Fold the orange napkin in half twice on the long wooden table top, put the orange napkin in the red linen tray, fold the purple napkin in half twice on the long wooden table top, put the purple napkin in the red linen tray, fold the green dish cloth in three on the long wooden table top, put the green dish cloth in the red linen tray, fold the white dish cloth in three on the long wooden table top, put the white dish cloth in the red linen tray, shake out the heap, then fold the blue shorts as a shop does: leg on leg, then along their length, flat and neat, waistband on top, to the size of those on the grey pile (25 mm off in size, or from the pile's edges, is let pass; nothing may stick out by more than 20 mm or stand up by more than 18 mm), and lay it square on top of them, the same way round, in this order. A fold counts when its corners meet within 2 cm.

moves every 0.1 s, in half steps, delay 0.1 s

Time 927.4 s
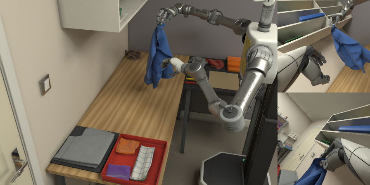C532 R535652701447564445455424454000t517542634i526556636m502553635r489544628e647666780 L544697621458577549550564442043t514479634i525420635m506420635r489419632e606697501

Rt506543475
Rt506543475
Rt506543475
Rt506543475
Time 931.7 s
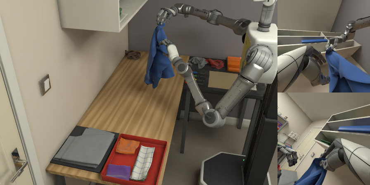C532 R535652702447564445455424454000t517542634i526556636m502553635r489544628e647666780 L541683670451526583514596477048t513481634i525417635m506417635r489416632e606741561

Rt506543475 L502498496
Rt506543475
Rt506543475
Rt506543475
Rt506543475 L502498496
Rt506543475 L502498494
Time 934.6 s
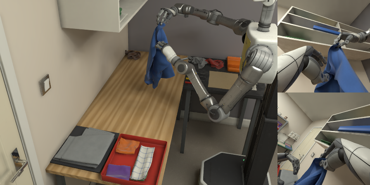C532 R536652702447564445455424454000t517542634i526556636m502553635r489544628e647666780 L537686679459522589553585503034t514474634i525424636m506424635r489423632e620749587

Rt506543475 L498500504508500490500
Rt506543475 L500500502504498494500
Rt506543475 L502498498502498496500
Rt506543475
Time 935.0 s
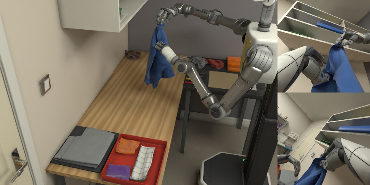C532 R535652701447564445455424454000t517542634i526556636m502553635r489544628e647666780 L536686680460521589559580507034t514474634i525424636m506424635r489423632e623749591

Rt506543475
Rt506543475 L502498498
Rt506543475
Rt506543475
Rt506543475 Li500501499m500499500r500501500e492496494
Rt506543475 L502494496502500496500t500495499i500504499m500501500
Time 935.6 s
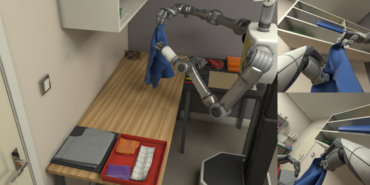C532 R535652702447564445455424454000t517542634i526556636m502553635r489544628e647666780 L536686680460521589559580507034t514474634i525424636m506424635r489423632e623749591

Rt506543475 L502494496504498492500t500499500i500501500e498498508
Rt506543475 L502492496506494488500t500496499i500502500m500501500e502498516
Rt506543475 L504490498506494484500t500502500i500498500e502498520
Rt506543475 L504488500508494482500i500499500e502496524
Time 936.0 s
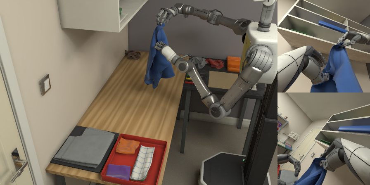C532 R535652701447564445455424454000t517542634i526556636m502553635r489544628e647666780 L536685680460521589565575511030t515471633i525426635m506425635r489424632e623749593

Rt506543475 L502490498508492480500t500502501e502496524
Rt506543475 L502492498508490480500e500494522
Rt506543475 L502492498510490480500e498494520
Rt506543475 L502492498510492478500e494492518
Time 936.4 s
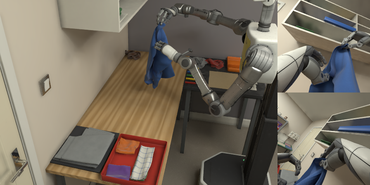C532 R536652702447564445455424454000t517542634i526556636m502553635r489544628e647666780 L536684680458522588574564520032t515474634i525425635m506425635r489424632e624748598

Rt506543475 L502494498508492478500e490492518
Rt506543475 L502494500508492480500e488490514
Rt506543475 L500494500508492480500e484490512
Rt506543475 L500494500508492480500e482490510
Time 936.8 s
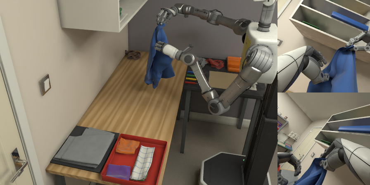C532 R535652702447564445455424454000t517542634i526556636m502553635r489544628e647666780 L536683681456523587582550528032t515473634i525425635m506425635r489424632e622746601

Rt506543475 L502496498508492480500e478490510
Rt506543475 L502494498508492480500e476488508
Rt506543475 L500496500508492478500e474486508
Rt506543475 L500496500508492478500e472484508
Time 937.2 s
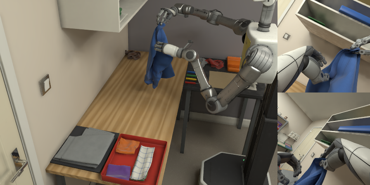C532 R535652701447564445455424454000t517542634i526556636m502553635r489544628e647666780 L535682681455525586587535536032t515473634i525425635m506425635r489424632e618744602

Rt506543475 L500498500508492482500e474486504
Rt506543475 L498498502504494490500e474488498
Rt506543475 L496500506502498496500e476488494
Rt506543475 L494500510e476490494
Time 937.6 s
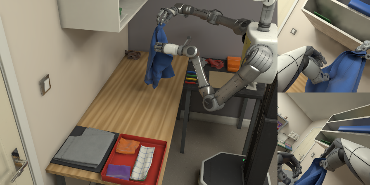C532 R536652702447564445455424454000t517542634i526556636m502553635r489544628e647666780 L534682682453526584588524541032t515473634i525425635m506425635r489424632e613742602

Rt506543475 L494502514e476488494
Rt506543475 L492504518e476488496
Rt506543475 L490504520e476486498
Rt506543475 L490506520e476486496
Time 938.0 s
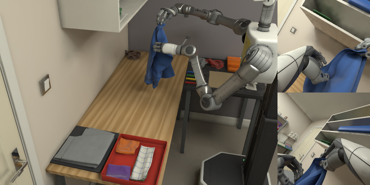C532 R535652701447564445455424454000t517542634i526556636m502553635r489544628e647666780 L532683686453526585588524541032t515473634i525425635m506425635r489424632e608740601

Rt506543475 L492504516e476486496
Rt506543475 L494502510e476488494
Rt506543475 L496502506e480490494
Rt506543475 Le488492496
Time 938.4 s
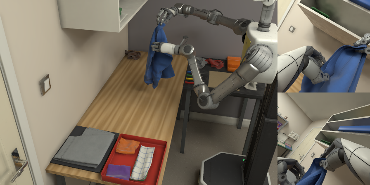C532 R535652702447564445455424454000t517542634i526556636m502553635r489544628e647666780 L530685690453526585588524541032t515473634i525425635m506425635r489424632e604738600

Rt506543475 L502498498
Rt506543475
Rt506543475
Rt506543475
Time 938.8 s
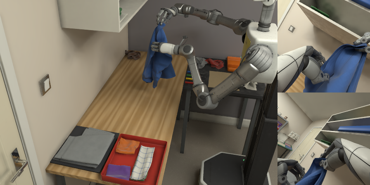C532 R536652702447564445455424454000t517542634i526556636m502553635r489544628e647666780 L530685690454526585588524541032t515473634i525425635m506425635r489424632e604738599

Rt506543475
Rt506543475
Rt506543475
Rt506543475
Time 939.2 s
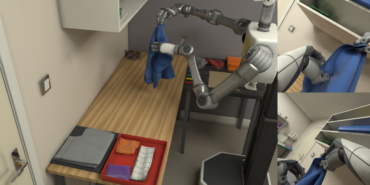C532 R535652702447564445455424454000t517542634i526556636m502553635r489544628e647666780 L530685690454526585588524541032t515473634i525425635m506425635r489424632e604738599

Rt506543475
Rt506543475
Rt506543475
Rt506543475
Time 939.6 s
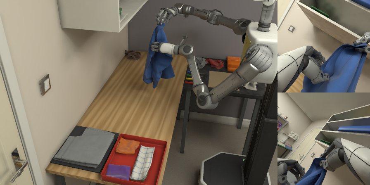C532 R536652702447564445455424454000t517542634i526556636m502553635r489544628e647666780 L530685690454526585588524541032t515473634i525425635m506425635r489424632e604738599

Rt506543475
Rt506543475
Rt506543475
Rt506543475
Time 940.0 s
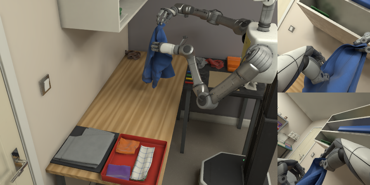C532 R535652702447564445455424454000t517542634i526556636m502553635r489544628e647666780 L530685690454526585588524541032t515473634i525425635m506425635r489424632e604738599

Rt506543475
Rt506543475
Rt506543475
Rt506543475
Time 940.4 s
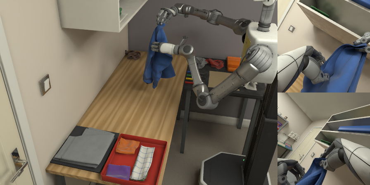C532 R535652702447564445455424454000t517542634i526556636m502553635r489544628e647666780 L530685690454526585588524541032t515473634i525425635m506425635r489424632e604738599

Rt506543475
Rt506543475
Rt506543475
Rt506543475
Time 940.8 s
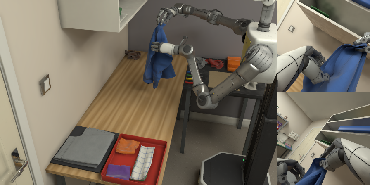C532 R536652702447564445455424454000t517542634i526556636m502553635r489544628e647666780 L530685690454526585588524541032t515473634i525425635m506425635r489424632e604738599

Rt506543475
Rt506543475
Rt506543475
Rt506543475
Rt506543475
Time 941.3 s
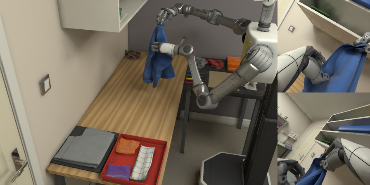C532 R536652702447564445455424454000t517542634i527556636m502553635r489544628e647666780 L530685690454526585588524541032t515473634i525425635m506425635r489424632e604738599

Rt506543475
Rt506543475
Rt506543475
Rt506543475
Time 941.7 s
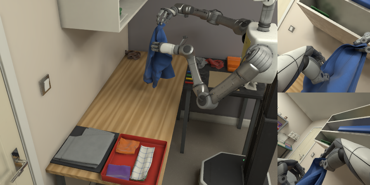C532 R536652702447564445455424454000t517542634i526556636m502553635r489544628e647666780 L530685690454526585588524541032t515473634i525425635m506425635r489424632e604738599

Rt506543475
Rt506543475
Rt506543475 Lt500499500r500501500
Rt506543475 Lt501495500i500503500m500503500r500505500
Rt506543475 Li500504500m500504500r500506500
Rt506543475 Lt501495500i500504500m500504500r500506500
Rt506543475 Lt501496500i500504500m500504500r500506500
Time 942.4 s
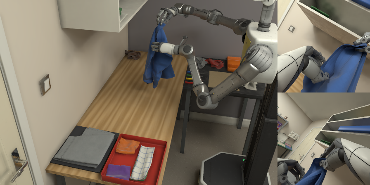C532 R536652702447564445455424454000t517542634i527556636m502553635r489544628e647666780 L530685690454526585588524541025t515469634i525428635m506428635r489429632e604738599

Rt506543475 Lt501496500i500504500m500504500r500506500
Rt506543475 Lt501496500i500504500m500504500r500506500
Rt506543475 Lt501496500i500505500m500504500r500506500
Rt506543475 Lt501496500i500505500m500504500r500506500
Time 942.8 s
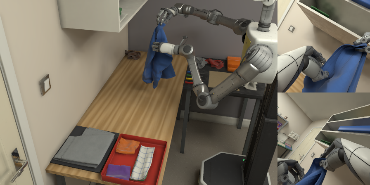C532 R536652702447564445455424454000t517542634i527556636m502553635r489544628e647666780 L530685690454526585588524541015t516464634i525433635m506433635r489437632e604738599

Rt506543475 Lt501496500i500505500m500504500r500506500
Rt506543475 Lt501496500i500505500m500504500r500506500
Rt506543475 Lt501496500i500505500m500504500r500506500
Rt506543475 Lt501496500i500505500m500504500r500506499
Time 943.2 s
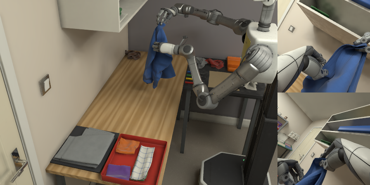C532 R536652702447564445455424454000t517542634i527556636m502553635r489544628e647666780 L530685690454526585588524541005t517460634i525439636m506438635r489444632e604738599

Rt506543475 Lt501496500i500506500m500505500
Rt506543475 Lt501495500i500506500m500505500
Rt506543475 Lt501494500i500507499m500505500
Rt506543475 Lt501492499m500505500
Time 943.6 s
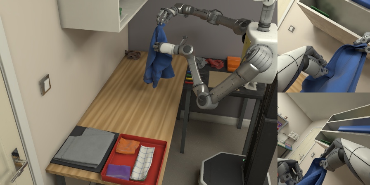C532 R536652702447564445455424454000t517542634i527556636m502553635r489544628e647666780 L530685690454526585588524541000t517458635i526443636m506443636r489449631e604738599

Rt506543475 Lt501496499m500506499
Rt506543475 Lt502482494i497510496m500505497
Rt506543475 Lt505465485i494518492m499510494
Rt506543475 Lt507451474i492525487m499513492
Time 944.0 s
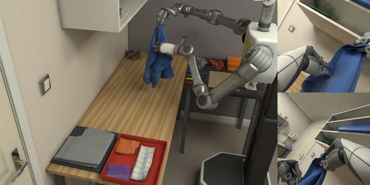C532 R535652702447564445455424454000t517542634i527556636m502553635r489544628e647666780 L530685690454526585588524541000t517459636i526446635m507445636r489449631e604738599

Rt506543475 Lt507450471i491525486m499514492
Rt506543475 Lt507451472
Rt506543475 Lt507452472
Rt506543475 Lt507453473i491527486
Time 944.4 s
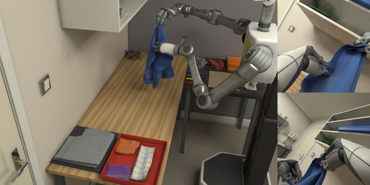C532 R535652701447564445455424454000t517542634i527556636m502553635r489544628e647666780 L530685690454526585588524541000t517455635i527445636m503448634r489449631e604738599

Rt506543475 Lt507453473m502510494
Rt506543475 Lt507453472r500499501
Rt506543475 Lt507454473i491528485
Rt506543475 Lt507454473
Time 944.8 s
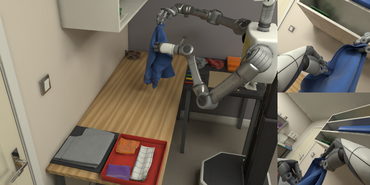C532 R536652702447564445455424454000t517542634i527556636m502553635r489544628e647666780 L530685690454526585588524541000t518454635i527444636m507448635r489449631e604738599

Rt506543475 Lt507454473
Rt506543475 Lt507454473
Rt506543475 Lt507454473
Rt506543475 Lt507454473
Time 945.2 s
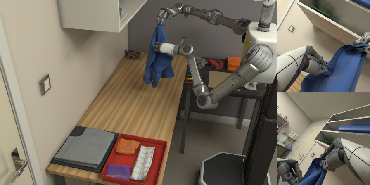C532 R535652702447564445455424454000t517542634i527556636m502553635r489544628e647666780 L530685690454526585588524541000t518454635i527444636m507448634r489449632e604738599

Rt506543475 Lt507454473
Rt506543475 Lt507454473
Rt506543475 Lt507454473
Rt506543475 Lt507454473
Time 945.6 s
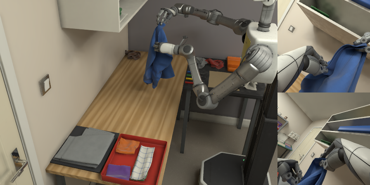C532 R536652702447564445455424454000t517542634i527556636m502553635r489544628e647666780 L530685690454526585588524541000t518454635i527444636m507448634r489449632e604738599

Rt506543475 Lt507454473
Rt506543475 Lt507454473
Rt506543475 Lt507454473
Rt506543475 Lt507454473
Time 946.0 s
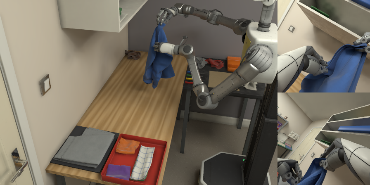C532 R536652702447564445455424454000t517542634i527556636m502553635r489544628e647666780 L530685690454526585588524541000t518454635i527444636m507448634r489449632e604738599

Rt506543475 Lt507454473
Rt506543475 Lt507454473
Rt506543475 L502496492498500502500t507454473e488494492
Rt506543475 L504494488494500504500t507454473e476492478
R502498496t506543475 L506490480490502508500t507454473e464486462
Rt506543475 L508486476488504510500t507454473e454478446
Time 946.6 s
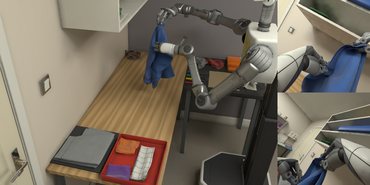C532 R535652702447564445455424454000t517542634i527556636m502553635r489544628e647666780 L530684688453528584587528540000t518454635i527444636m508447634r489449632e600736595

Rt506543475 L508484472486504512500t507454473e448470438
R504498494502498500500t506543475 L508482468484502516500t507454473e456472442
R504500496t506543475 L508482468482504516500t507454473e468480452
R504500498t506543475 L508480470482504516500t507454473e484490468
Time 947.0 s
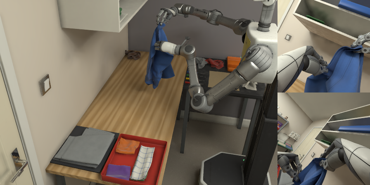C532 R535653701447565445455424453000t517542634i527556636m502553635r489544628e647666780 L531681682452532581584542534000t518454635i527444636m508447634r489449632e591731583

Rt506543475 L508478472482504516500t507454473e488492472
R504498496t506543475 L508478474484504516500t507454473e482486468
Rt506543475 L506478474484504516500t507454473
R502500494t506543475 L506478474482504516500t507454473
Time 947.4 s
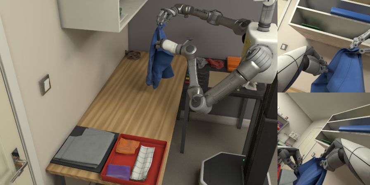C532 R536653702447565445455424453000t517542634i526556636m502553635r489544628e647667780 L532677677450537578580555526000t518454635i527444636m508447634r489449632e588729576

R502500496500498500500t506543475 L506478476482504516500t507454473
Rt506543475 L506478478482504516500t507454473
R502498498t506543475 L506476482482504516500t507454473
Rt506543475 L506474482482504514500t507454473
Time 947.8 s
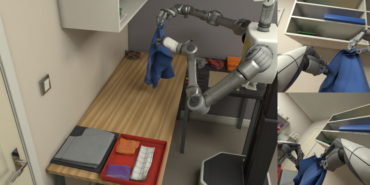C532 R535654702448565444456424453000t517542634i527556636m502553635r489544628e646668779 L533673673447541574573567515000t518454635i527444636m508447634r489449632e583723569

R504500496t506543475 L506474482482506514500t507454473
Rt506543475 L506472482482506514500t507454473e470456464
R504500496t506543475 L504472482480506512500t507454473
Rt506543475 L504470484480506512500t507454473
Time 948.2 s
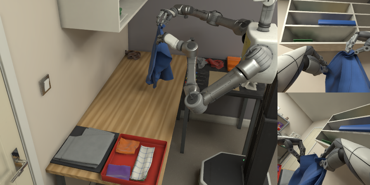C532 R536654701448565444456424453000t517542634i527556636m502553635r489544628e647668779 L534668670446546571566575503000t518454635i527444636m508447634r489449632e577715563

R502500498500498500500t506543475 L504470484480506512500t507454473
Rt506543475 L506470486482506512500t507454473
Rt506543475 L504468486482506512500t507454473
R504498496t506543475 L504468486480506512500t507454473
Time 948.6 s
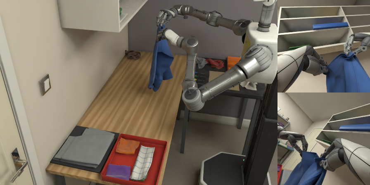C532 R535655702448565444456424453000t517542634i527556636m502553635r489544628e646669779 L534662667444550566560580489000t518454635i527444636m508447634r489449632e572705557

Rt506543475 L506466486480506512500t507454473
R504500496t506543475 L506466486480506512500t507454473e480438472
R502500498502498502500t506543475 L504464488480506514500t507454473e482438472
Rt506543475 L504464490482506514500t507454473e484438476
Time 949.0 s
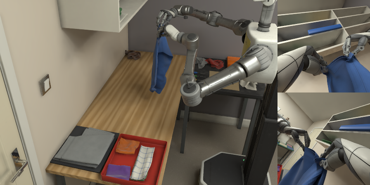C532 R536655701448565444456424452000t517542634i527556636m502553635r489544628e646669779 L534656665442555560551582475000t518454635i527444636m508447634r489449632e567693552

Rt506543475 L504466492482506512500t507454473e486444480
R502498498t506543475 L504468492484506510500t507454473e488446482
Rt506543475 L504472492486504508500t507454473e492458486
R504498500t506543475 L504478494490504506500t507454473e496472490
